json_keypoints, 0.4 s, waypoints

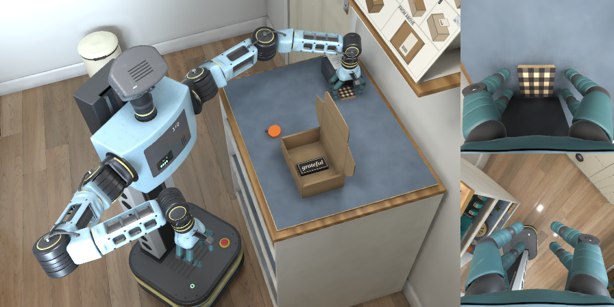R 393 -222 163, 21 0 -98, 0 -100 0, 40, tips 18 -28 131, 19 28 131, -19 28 131, -19 -28 131. L 408 665 34, 0 0 -100, -69 -72 0, 82, tips 18 49 131, 19 -49 131, -19 -49 131, -19 49 131. Base. Camera 928 -630 1422, -41 46 -78, 82 57 -10
{"right": {"points": [367.7, -222.1, 280.0, 392.8, -192.3, 162.7, 392.7, -252.2, 162.7], "thumb": [18.3, -28.2, 131.2], "index": [18.6, 27.9, 131.4], "middle": [-18.6, 28.1, 130.8], "ring": [-18.6, -28.2, 130.8]}, "left": {"points": [408.4, 665.4, 153.9, 372.9, 628.4, 34.1, 443.2, 701.8, 33.7], "thumb": [18.3, 49.1, 130.8], "index": [18.6, -48.7, 130.9], "middle": [-18.6, -48.6, 131.1], "ring": [-18.6, 48.6, 131.0]}, "base": [0.0, 0.0, 0.000]}

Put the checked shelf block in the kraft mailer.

{"right": {"points": [367.9, -222.3, 279.9, 393.0, -192.3, 162.6, 392.9, -252.2, 162.5], "thumb": [18.3, -28.2, 131.3], "index": [18.6, 27.8, 131.5], "middle": [-18.6, 28.3, 131.5], "ring": [-18.6, -28.8, 131.0]}, "left": {"points": [408.6, 665.6, 146.8, 374.1, 629.5, 26.9, 442.8, 701.1, 26.7], "thumb": [18.3, 45.7, 130.8], "index": [18.6, -45.4, 130.9], "middle": [-18.6, -45.7, 131.1], "ring": [-18.6, 45.8, 131.0]}, "base": [0.1, -0.1, 0.000]}
